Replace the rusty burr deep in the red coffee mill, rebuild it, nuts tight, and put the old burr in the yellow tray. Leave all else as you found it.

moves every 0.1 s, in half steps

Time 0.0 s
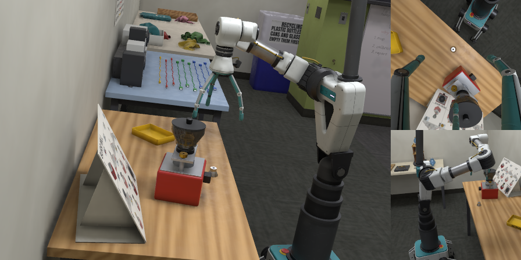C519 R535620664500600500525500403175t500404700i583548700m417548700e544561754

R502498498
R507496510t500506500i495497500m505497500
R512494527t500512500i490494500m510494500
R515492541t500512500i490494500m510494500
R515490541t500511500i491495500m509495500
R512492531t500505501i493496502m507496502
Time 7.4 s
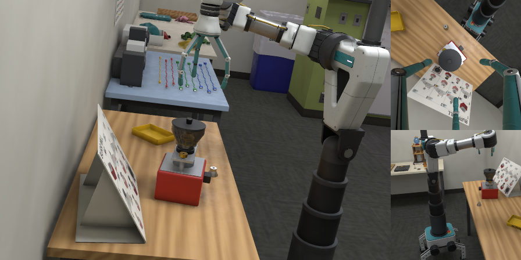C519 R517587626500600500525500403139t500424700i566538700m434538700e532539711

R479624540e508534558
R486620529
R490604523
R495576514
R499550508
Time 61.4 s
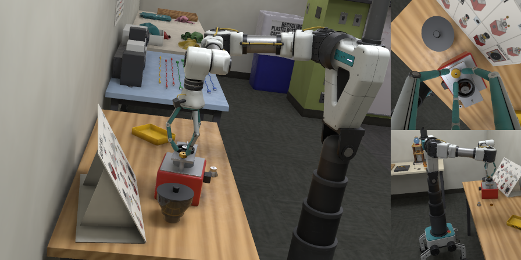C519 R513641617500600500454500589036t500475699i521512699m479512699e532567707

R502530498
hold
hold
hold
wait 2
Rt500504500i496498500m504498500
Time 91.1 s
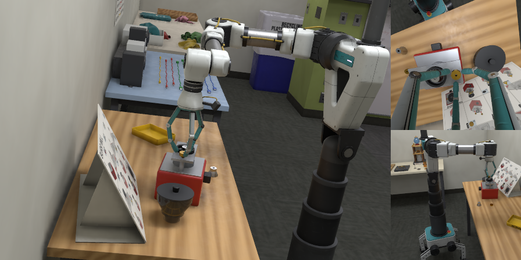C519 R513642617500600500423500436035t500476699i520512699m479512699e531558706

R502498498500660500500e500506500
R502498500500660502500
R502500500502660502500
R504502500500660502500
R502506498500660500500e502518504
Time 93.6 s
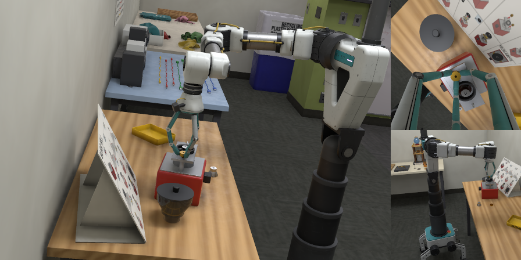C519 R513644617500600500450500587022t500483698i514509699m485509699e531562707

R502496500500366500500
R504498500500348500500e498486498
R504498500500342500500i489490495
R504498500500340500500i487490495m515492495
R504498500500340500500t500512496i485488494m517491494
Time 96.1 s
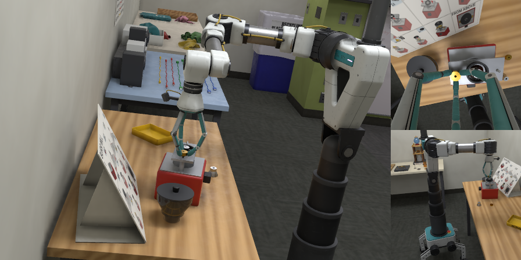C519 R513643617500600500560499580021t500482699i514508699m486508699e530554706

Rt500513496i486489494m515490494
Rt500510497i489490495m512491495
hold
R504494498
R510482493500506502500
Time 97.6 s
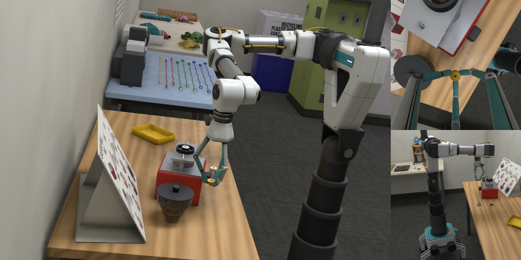C519 R539660600500600501599500490021t500482699i514508699m486508699e531566688

R554628466498592500500
R542602473498572500500
R531578482498552502500t500513496i486489494m514489494
R519554489500530502500t500511497i488490495m512491495
R512538495i489491496m511491496
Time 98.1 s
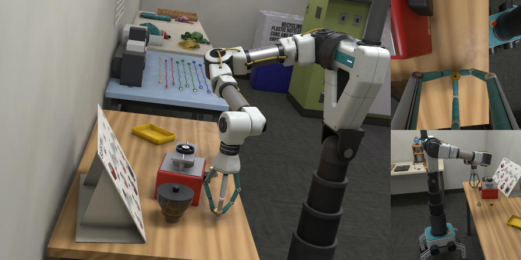C519 R547680595500600501584500445021t500482699i514508699m485508699e535582682

R506522498
R502510498498502500500
hold
R502500500
hold
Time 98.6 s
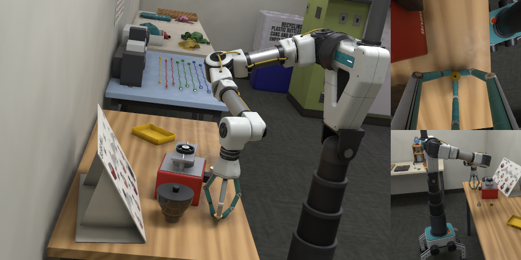C519 R548683594500600500582500443022t500481699i514508699m485508699e535584681

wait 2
Rt500509498i492493497m509494497
R502498498t500503499i497498499m503498499
Rt500499500i501500500m499500500
Rt500499500i501501500m499501500
Rt500498500i502501500m499501500
Rt500498500i502501500m498501500
Rt500495500i505503500m495503500
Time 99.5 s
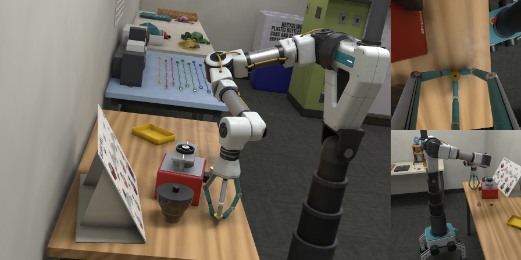C519 R548683594500600500582500443029t500478699i517509699m482509699e535584682

Rt500496500i505503500
Rt500498500m497503500
R502494500t500498500i503502500m497502500
R502472500502504500500t500493500i507504500m493504500
R500444502502512500500t500487500i511507500m489507500
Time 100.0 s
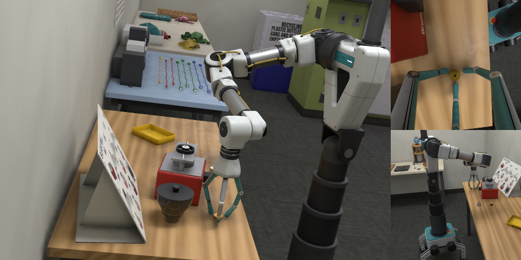C519 R548682594500600500582500442047t500470699i526514699m474515699e535584682

R494404506502534500500t500484500i514509500m486508500e485450519
R489370513500558500500i510506500m490506500e482438527
R483344519500578500500e480428535
R482332523500588500500e481424541
R472330534502596500500e483422549
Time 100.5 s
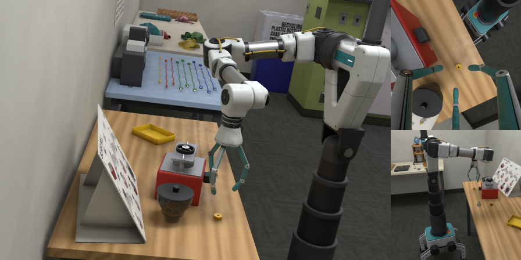C519 R545656598500600500550500414075t500456699i538522699m462522699e532572687

R459340549502602500500e488426557
R437380575502604500500e494444583
R415424600502604500500e502464608
R398466619502600500500e509482622
R395490626500594500500e517496625
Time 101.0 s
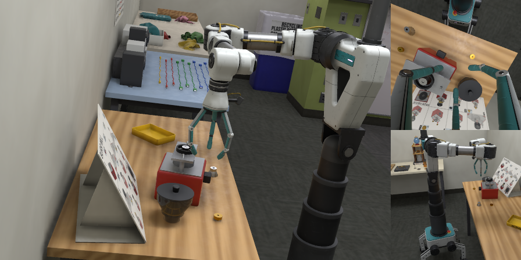C519 R530637614500600500484500401075t500456699i538522699m462522699e531562703

R402502617500584500500e520500609
R417506600500572500500
R439508574502552500500
R459508549502536500500
R478504526
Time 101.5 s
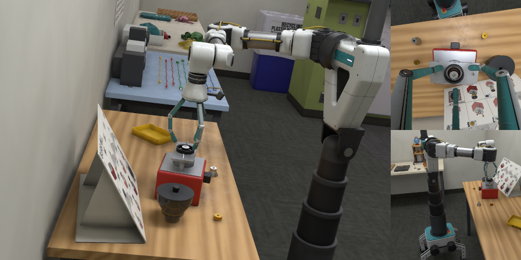C519 R515638631501600500446500416075t500456699i538522699m462522699e534562720

hold
hold
hold
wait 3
R502514498
R502530498
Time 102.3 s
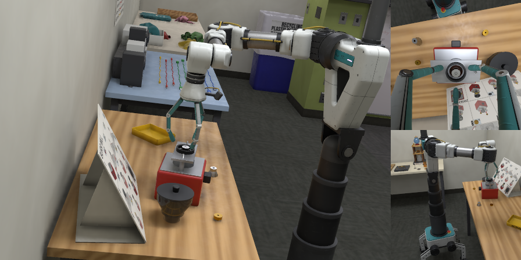C519 R514639632500600500444500417075t500456699i538522699m462522699e534563721

R502538498
R502532498
R502520500
hold
hold
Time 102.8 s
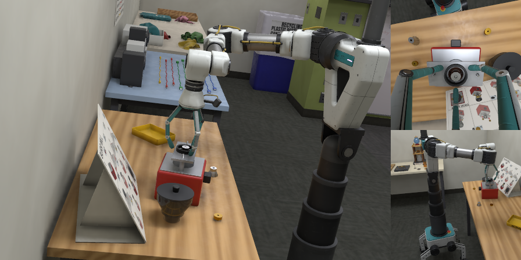C519 R514645632501600500444501417075t500456699i538522699m462522699e534566721

hold
R504498498
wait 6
Rt500505500i496498500m504498500
hold
Rt500505500i496498500m504498500
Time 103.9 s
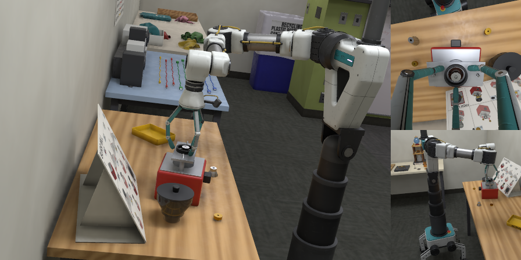C519 R514645632500600500444500417068t500460699i535520699m465520699e534566721

Rt500505500i496498500m504498500
Ri496498500m504498500
Rt500504500i496497500m504497500
Rt500499500i496497500m504497500
Rt500500501i500499500m501500500
R504498498t500513497i485491496m516491496
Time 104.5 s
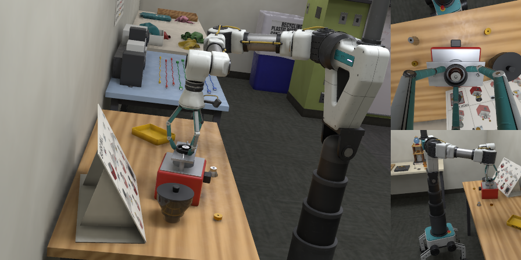C519 R514645632500600500444500417059t500464700i531518699m469518700e534566721

R504498498t500526493i469483490m531482490
Rt500534489i458476483m543475483
hold
R502488498t500531491m543475483
R502472498
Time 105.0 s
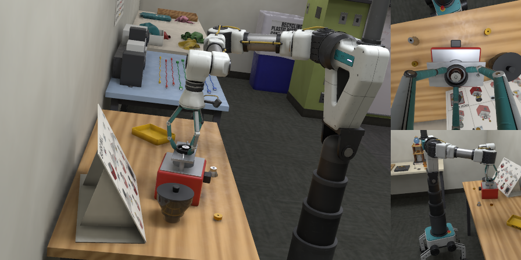C519 R515645632501600500444500417055t500468698i529517699m470517699e534566721

R496456504t500530491
R487446515
R467442538
R439442568m542477483e514462549
R417452596
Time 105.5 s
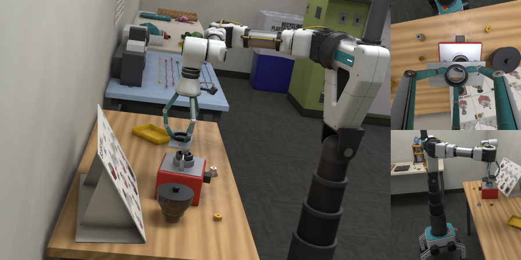C519 R508635638500600500444500417055t500468698i530517699m471518699e535561725

R406472613
R404510613
R411558605i457477483
R422600592
R432626581e515550519
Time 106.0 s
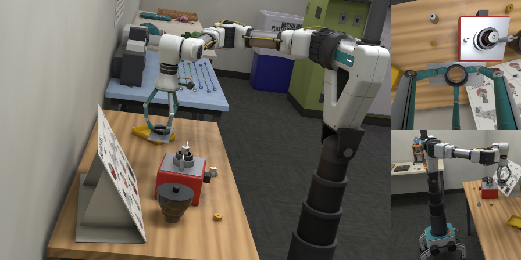C519 R490643659501600500444501417055t500468698i530517699m471518699e539562735

R437638575e513554509
R441642570e510554501
R447640566e508556493
R450628560e505554488
R459606549e503548484
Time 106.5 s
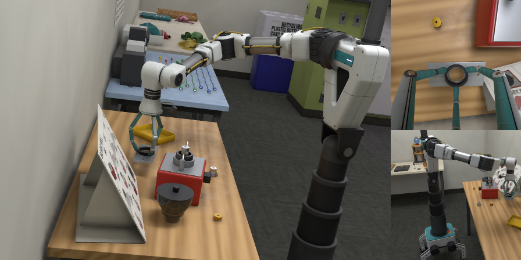C519 R479670672501600500444501417055t500468698i530518699m471518699e541572735

R471582538500502504500e503538488
R482560525
R493542513
R498526504
Ri457477483m543476482
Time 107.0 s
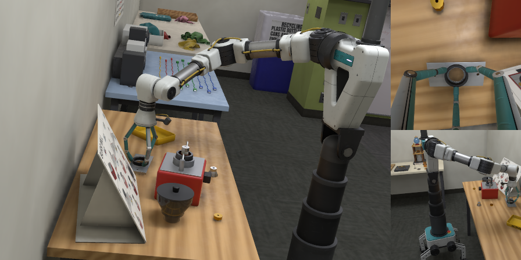C519 R475681676500600500443500418055t500468698i530518699m471518699e541578733

hold
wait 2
Rt500522494i467483489m533482488
Rt500508499i488494498m512494498
Rt500499500i501500500m499500500
Rt500499500i501500500m499500500
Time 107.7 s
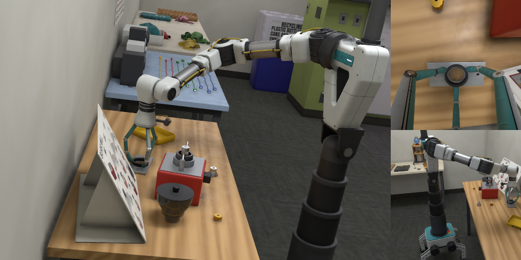C519 R475682676500600500443500418059t500466699i531518699m469519700e542578733

Rt500499500i501501500m499500500
Rt500498500i501501500m499501500
Rt500494500i504503500m496503500
Rt500490500i507504500m493504500
Rt500493501i506503500m494503500
Rt500496501i503501500
